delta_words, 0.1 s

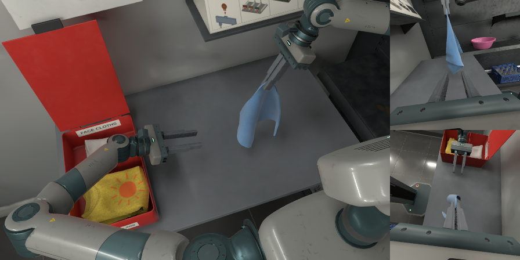R 174 751 649, -40 91 -12, -30 0 95, 3. L -51 937 578, 91 31 29, 30 0 -95, 41. Base. Camera 1126, -5 83 55, 100 6 0

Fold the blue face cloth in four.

R right 0 tipaway 0 close 2 B500500500
